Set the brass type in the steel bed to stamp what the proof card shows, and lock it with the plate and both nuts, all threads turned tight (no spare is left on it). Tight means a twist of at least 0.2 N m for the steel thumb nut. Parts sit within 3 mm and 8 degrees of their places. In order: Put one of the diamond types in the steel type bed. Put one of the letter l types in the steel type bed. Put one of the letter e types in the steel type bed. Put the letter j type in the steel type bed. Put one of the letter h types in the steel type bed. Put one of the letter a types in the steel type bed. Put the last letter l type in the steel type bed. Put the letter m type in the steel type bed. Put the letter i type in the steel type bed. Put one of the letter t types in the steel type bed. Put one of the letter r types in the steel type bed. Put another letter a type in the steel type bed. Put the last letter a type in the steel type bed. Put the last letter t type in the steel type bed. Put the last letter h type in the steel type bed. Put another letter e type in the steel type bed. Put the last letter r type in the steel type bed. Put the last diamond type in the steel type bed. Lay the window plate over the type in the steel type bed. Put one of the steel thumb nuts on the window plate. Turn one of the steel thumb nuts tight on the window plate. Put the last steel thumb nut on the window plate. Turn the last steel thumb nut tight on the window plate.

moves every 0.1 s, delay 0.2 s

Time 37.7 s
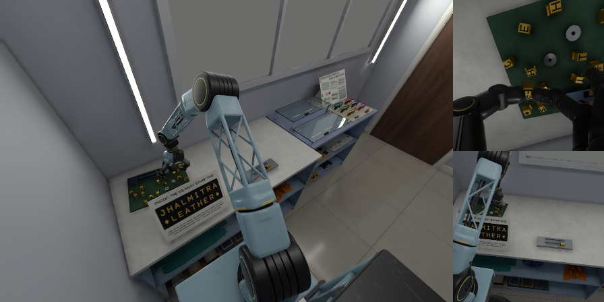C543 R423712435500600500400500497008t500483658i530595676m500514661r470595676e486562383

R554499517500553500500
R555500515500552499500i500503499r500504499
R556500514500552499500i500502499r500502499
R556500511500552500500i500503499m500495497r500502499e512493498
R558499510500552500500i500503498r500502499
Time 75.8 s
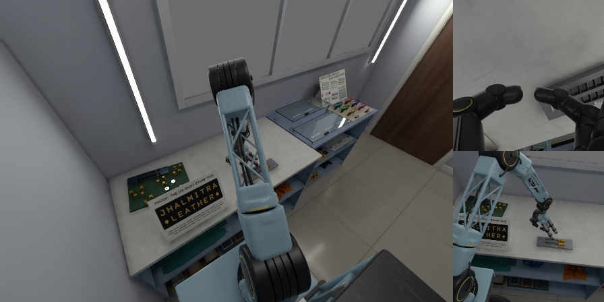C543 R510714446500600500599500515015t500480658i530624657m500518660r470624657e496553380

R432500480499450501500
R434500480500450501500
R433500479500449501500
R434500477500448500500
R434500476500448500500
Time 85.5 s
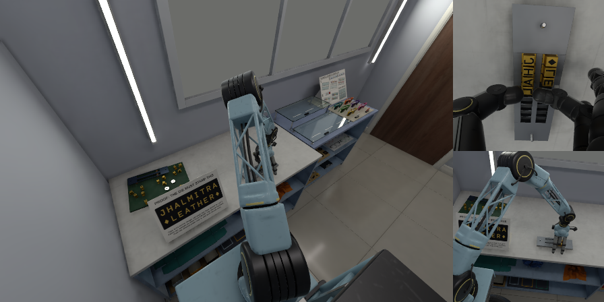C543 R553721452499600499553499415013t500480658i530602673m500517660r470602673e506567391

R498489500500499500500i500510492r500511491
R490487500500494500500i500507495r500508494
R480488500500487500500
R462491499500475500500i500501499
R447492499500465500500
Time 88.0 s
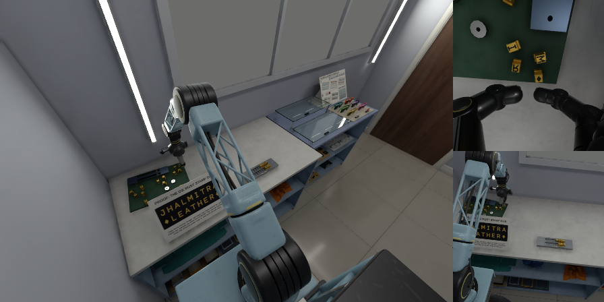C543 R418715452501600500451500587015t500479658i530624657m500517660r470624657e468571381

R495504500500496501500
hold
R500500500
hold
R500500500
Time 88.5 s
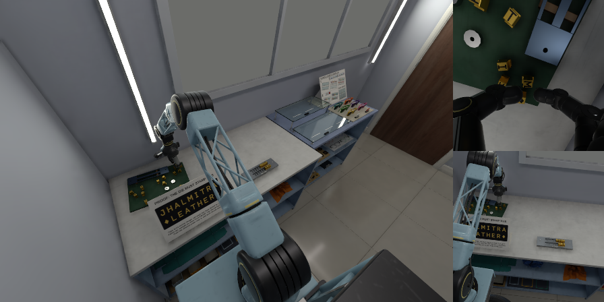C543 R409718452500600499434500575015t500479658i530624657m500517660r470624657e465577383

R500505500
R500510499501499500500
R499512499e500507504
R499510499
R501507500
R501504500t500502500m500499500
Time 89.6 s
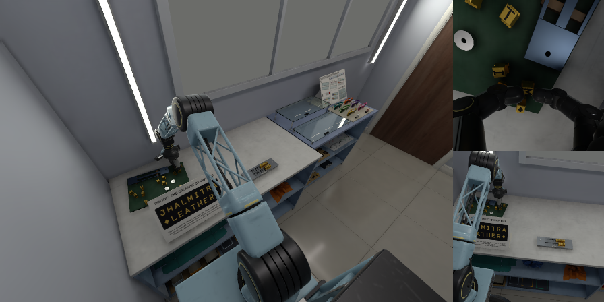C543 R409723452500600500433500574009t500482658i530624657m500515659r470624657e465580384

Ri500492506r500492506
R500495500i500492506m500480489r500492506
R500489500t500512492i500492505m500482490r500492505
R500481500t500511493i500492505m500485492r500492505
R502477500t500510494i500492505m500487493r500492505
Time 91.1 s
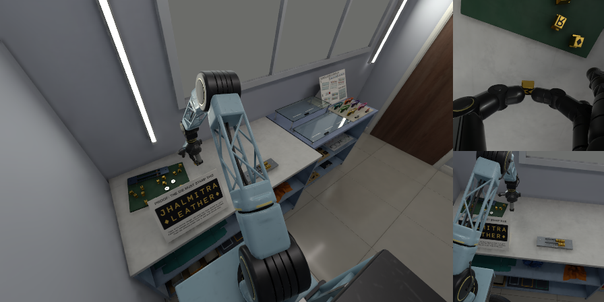C543 R452712451500600500437500577008t500482658i530595676m500514660r470596676e493558383

R572500500
R572500499499502499500
R572500499500503499500
R572499500500503500500
R572500500499502500500
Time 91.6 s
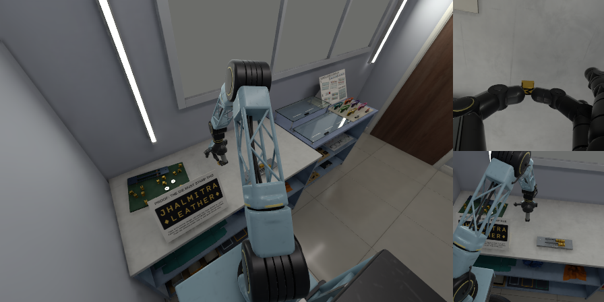C543 R487712451500600500440500580008t500482658i530594676m500514660r470595676e511553383

R573500500499502500500
R571500500500503499500
R570500499500503499500e543501495
R563503499500502500500e541504497
R553507500500502500500e533507499
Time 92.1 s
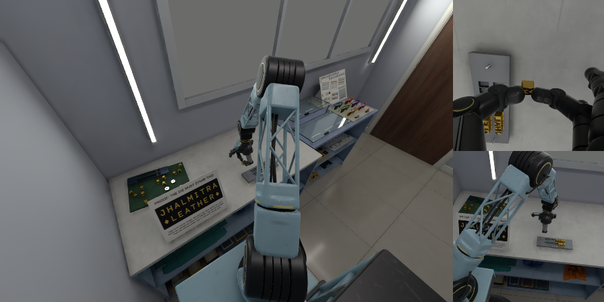C543 R529712450500600500444500583008t500482658i530594676m500514660r470595676e538551380

R534508500e519507501
R517507500
R506503500
R502501500
R500500500
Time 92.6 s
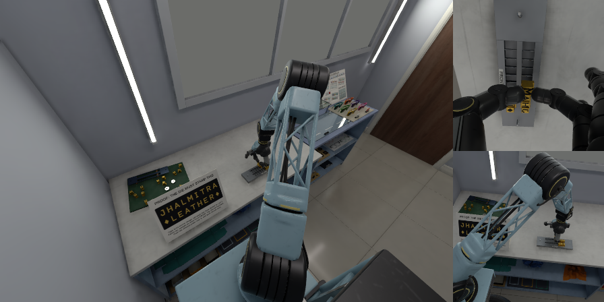C543 R549715450500600500446500584008t500482658i530594676m500514660r470595676e548554380

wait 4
R499500500
hold
hold
hold
R500500499501500500500
R500503499
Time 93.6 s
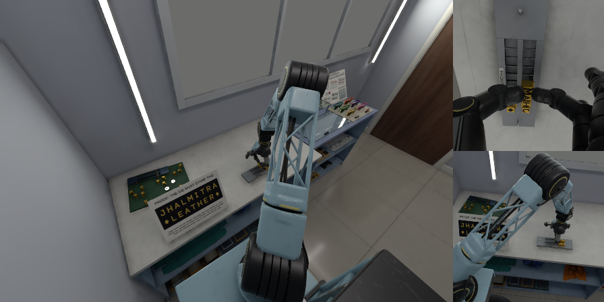C543 R549715450500600500446500584008t500482658i530594676m500514660r470595676e548555381

R500505499502500501500
R499506500
R500505499501501500500
R500505499
R500506500
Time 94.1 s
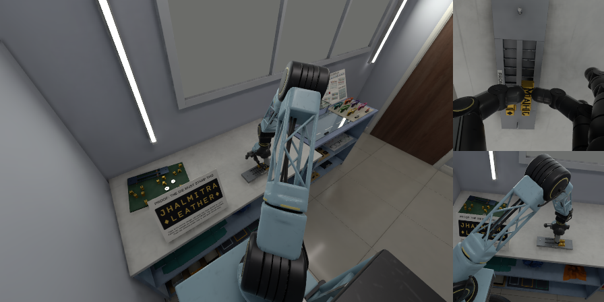C543 R549718449499600502446498584008t500482658i530594676m500514660r470595676e549555381

R500506500
R499505500
R499505500
R500505500
hold
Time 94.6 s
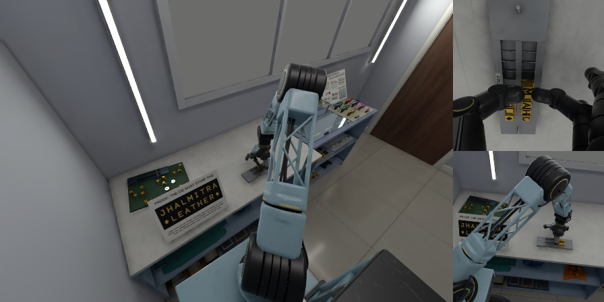C543 R549721450500600502447498585008t500482658i530594676m500514660r470595676e548557382

hold
R500500499
hold
hold
hold
Rt500503498m500495497
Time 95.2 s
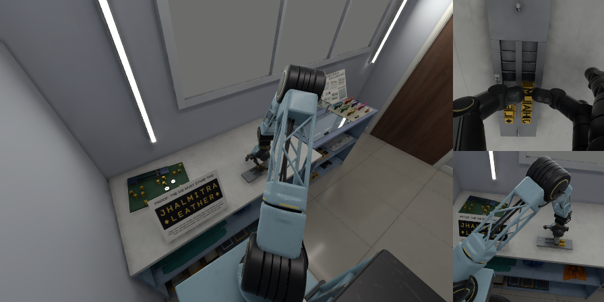C543 R549722449500600502447498585008t500482658i530594676m500514660r470595676e548558383

Rt500501500m500499500
Rt500499500m500501500
hold
Rt500498500m500502500
Rt500497500i500513494m500503500r500512494
Rt500498500i500517491m500503500r500517491
Ri500520487r500517490
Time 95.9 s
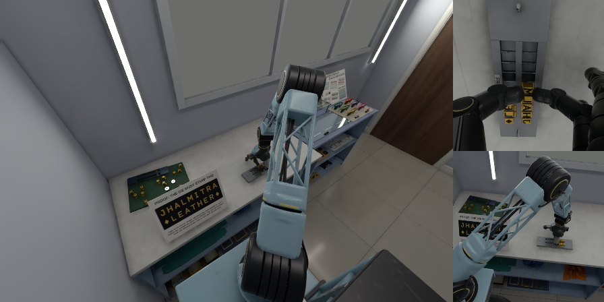C543 R549722449500600502447498585010t500482658i530594676m500515660r470595676e548558383

R500497500i500517487r500516489
R500492500i500513490r500514489
R495487500500499500500r500511492
R485485499i500505496r500506495
R469487497500498500500
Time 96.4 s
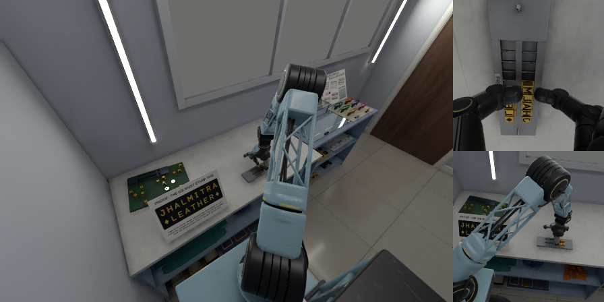C543 R549720449500600502447498585015t500480658i530621660m500518660r470620661e548556381

R450490496500497500500r500501499
R436493495500497500500
R430497494500497500500
R429499494500496500500
R429500494500496500500
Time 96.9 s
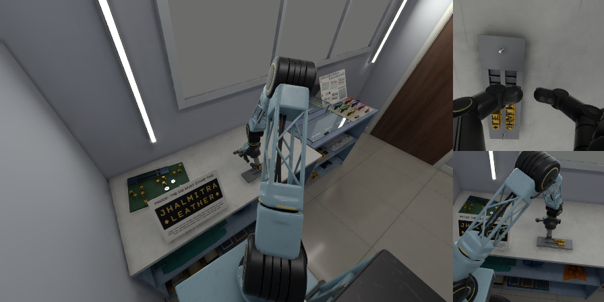C543 R529714448499600503443497582015t500480658i530624657m500518660r470624657e536551381

R429500494500496501500
R429500494500496501500
R429500494500496501500
R428500493500496500500
R429500493500496500500
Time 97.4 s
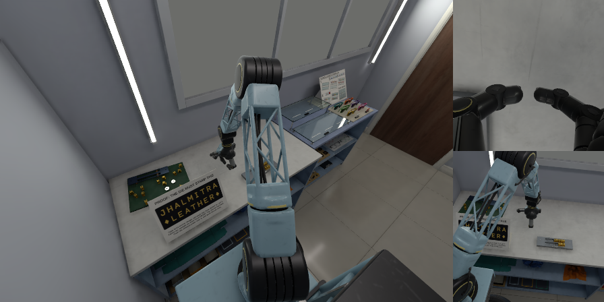C543 R487714445499600503437497578015t500480658i530624657m500518660r470624657e508551381

R430500493500496501500
R430500494500496501500
R429499494500496500500
R429500494500496500500
R430500494500496501500
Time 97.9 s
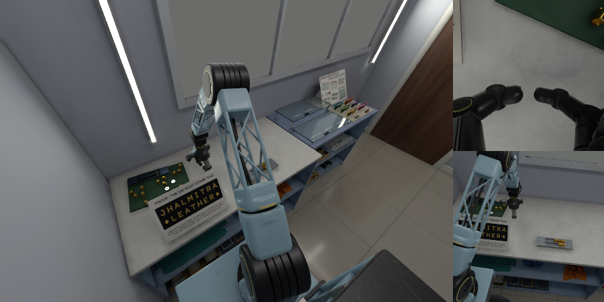C543 R453714443498600502432497573015t500480658i530624657m500518660r470624657e490555380

R435502494501497501500
R443506495501497501500e471519498
R457509496
R475509498500499501500
R489506499
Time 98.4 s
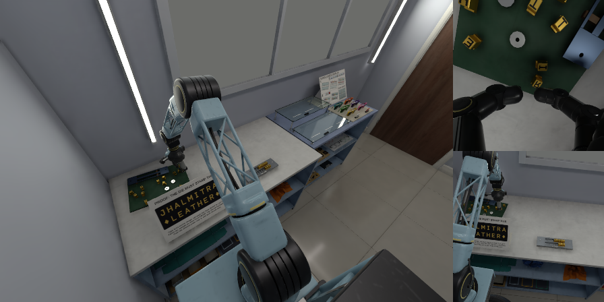C543 R417715440498600502428497569015t500480658i530624657m500518660r470624657e471564378

hold
hold
hold
hold
R501506500500499500500
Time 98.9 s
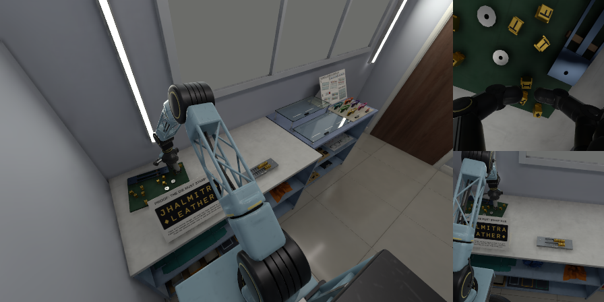C543 R410718440497600502427497568015t500480658i530624657m500518660r470624657e467567378

R501512500
R500513500
R500510500
R500506499
R500503500t500502500m500498500
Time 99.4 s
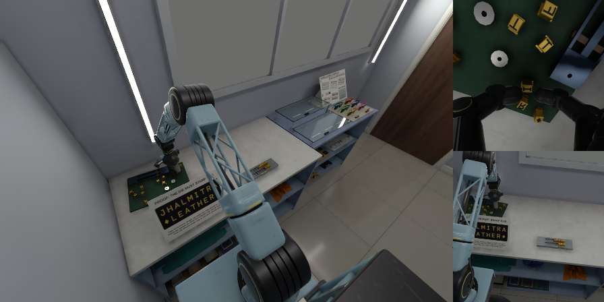C543 R410722440497600502426497568015t500480658i530624657m500518660r470624657e466570379

R500501500
Rt500505498i500498502m500493497r500498502
Rt500503498i500495505m500495497r500494505
Rt500503499i500494505m500496498r500494505
Rr500495504
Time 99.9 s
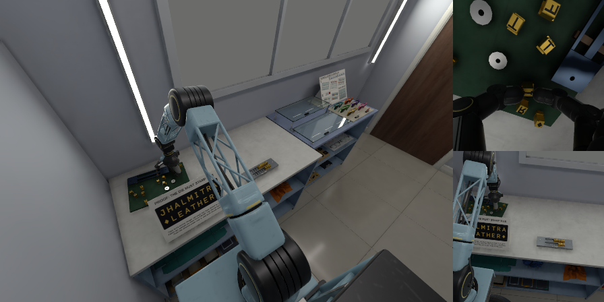C543 R410723440497600502426497568009t500482657i530624658m500515659r470624658e466571380

R500499500t500503499i500498501m500496499r500496503
R500494500t500504499i500497502m500495498r500496503
R500488500t500505498i500496503m500493497r500496503
R500481500i500495504m500492496r500497503
R502477500t500506497i500495503m500491496r500496503
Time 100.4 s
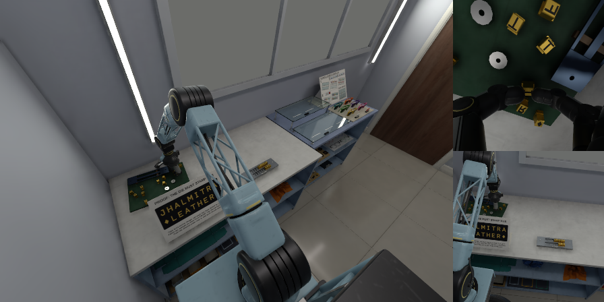C543 R410722440497600502426497568008t500483658i530617663m500514660r470616664e466569379

R511480501i500495503
R522485502500501500500t500507496i500495503m500490495r500499500
R542491503500502500500t500508496i500495503m500489495r500497502
R558493505499503499500i500494504m500488494r500494504
R567496505499504499500t500509495i500493504m500487493r500492505
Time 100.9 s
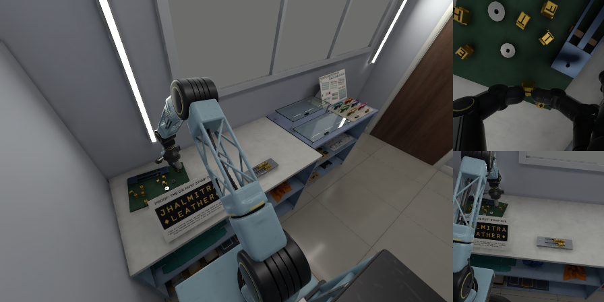C543 R417713440497600503427496568008t500483658i530610668m500514660r470612667e473560377

R568498505499504500500t500508496i500493504m500489494r500492505
R568500505499504500500t500507496i500492504m500490495r500493504
R570500505499504499500t500506497i500493504m500491496r500494503
R570500505499504499500t500505497m500493496
R569499505499504499500i500497502m500493497r500497501
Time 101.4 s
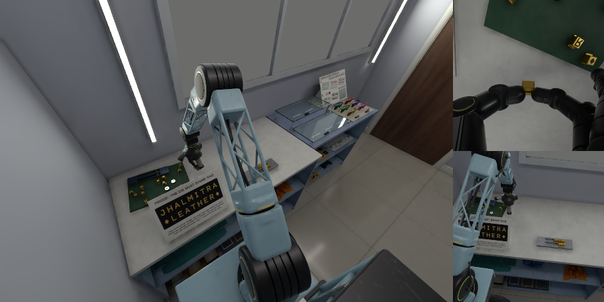C543 R453711442498600502432497573008t500483658i530599674m500514660r470602673e493552379

R569499506500504499500t500504497i500498501m500494497r500496501
R569500506500504499500m500495497r500497501
R569500504499504499500i500502499r500501500
R570500505499504499500i500503498r500503499
R570500505499504499500t500504498m500494497e545499501
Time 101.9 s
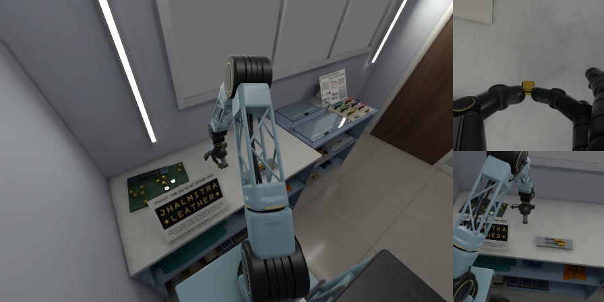C543 R486711444499600502437498577008t500483658i530595676m500514660r470596676e510549380

R569500505499504500500i500500499m500493497r500499500e545501500
R569500505499504500500i500498501m500493496r500498501e541502499
R567501505500504499500r500497501
R559504504500503499500
R549507503500502499500i500499501
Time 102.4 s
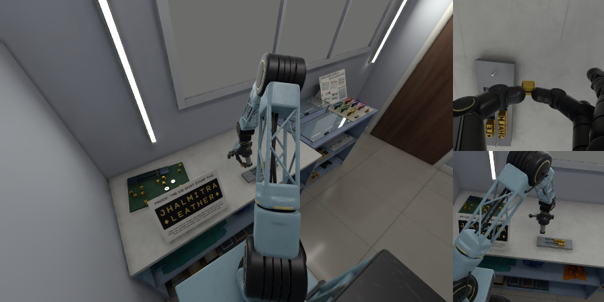C543 R527712446500600500443500582008t500483658i530596675m500515660r470597675e537550379

R532507502500502500500
R515506501
R505503501
R501501501500500499500
hold
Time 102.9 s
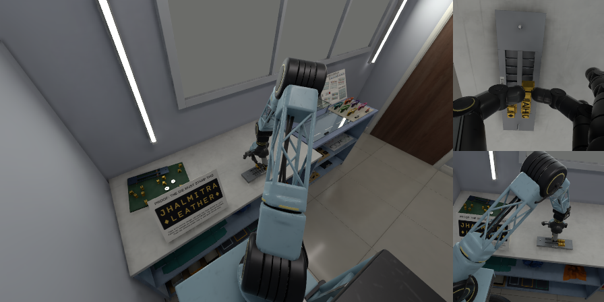C543 R545715447499600500446500584008t500483659i530595676m500514660r470595676e545553380

hold
R500501500
R500503499500500499500
R500505499
R499505499500500499500
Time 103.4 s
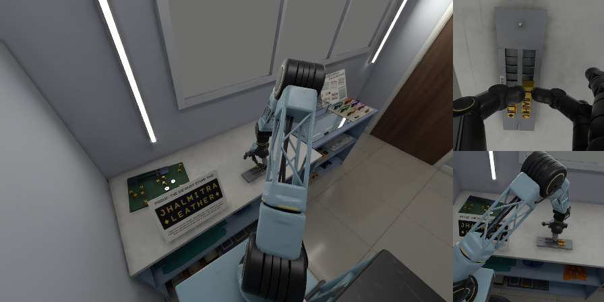C543 R546715447500600500446500584008t500483659i530595676m500514660r470595676e545553380

R500505499
R500506500
R500506500
R500506500
R499505499
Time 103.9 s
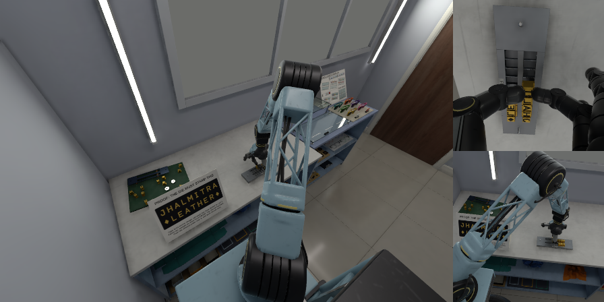C543 R546719447502600500446501584008t500483659i530595676m500514660r470595676e544555382

R499505500
R500506500
R500505500
hold
hold
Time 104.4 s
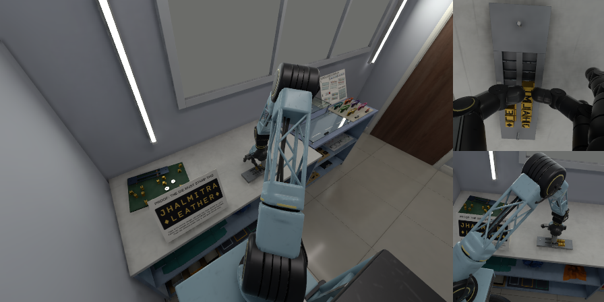C543 R546722447502600500446501584008t500483659i530595676m500514660r470595676e544557384

R500500499i500499500m500494497
Rt500502499m500497499
R500500500t500499500i500501500m500501500
Ri500501500
Rt500498500
Rt500497500i500506497m500503500r500507497
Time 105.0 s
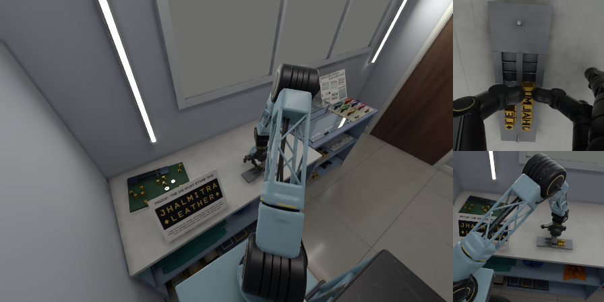C543 R546722447502600500446501584008t500483659i530595676m500515660r470595676e544557384

Ri500517490m500503500r500516491
Ri500518489r500517491
Rt500499499i500518488r500516490
R500495500i500513490r500514490
R499489500i500510492r500511491
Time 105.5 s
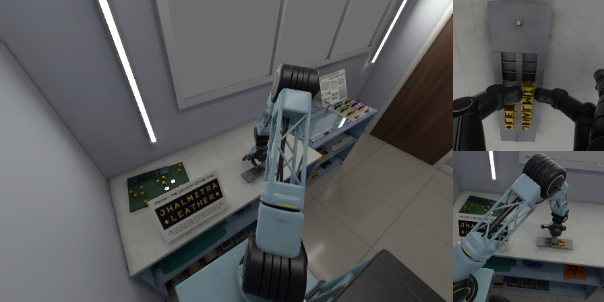C543 R546722447502600500446501584014t500480659i530611667m500518660r470611668e544557384

R491486499500499500500i500506495
R481486497500496500500i500504497r500504496
R462488495500492500500r500502498
R445490493500489500500
R434495492500487500500
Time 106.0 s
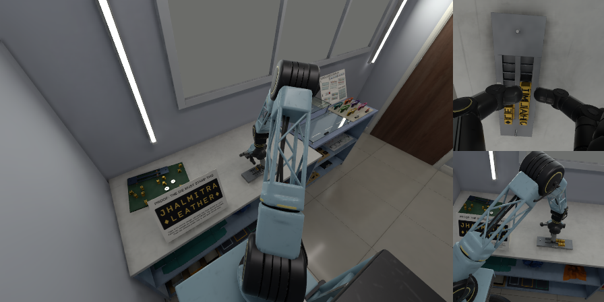C543 R540716446501600500443501582015t500480658i530624657m500518660r470623658e539552381

R431498492500486500500
R430500491500486501500
R430499491500486501500
R431500491500486501500
R430500491500486501500
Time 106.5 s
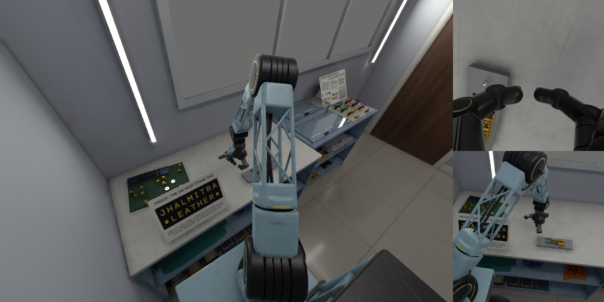C543 R508714443501600501426500567015t500480658i530625657m500518660r470624657e524550381

R430500491500486501500
R431499492501486501500
R431500491501487501500
R430500491500487501500e470510501
R431500491500486501500
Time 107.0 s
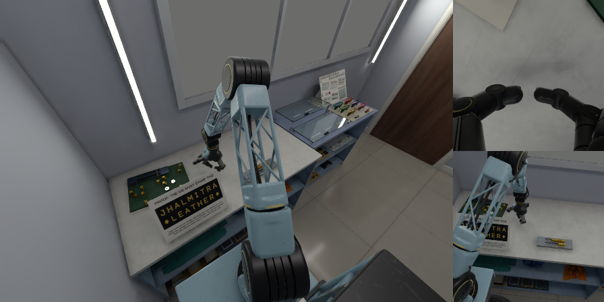C543 R467714439499600501410499543015t500480658i530625657m500518660r470624657e501552381

R432500492500486501500
R431500491500486501500
R430500491500486501500
R431500491500486501500
R432500491500487502500
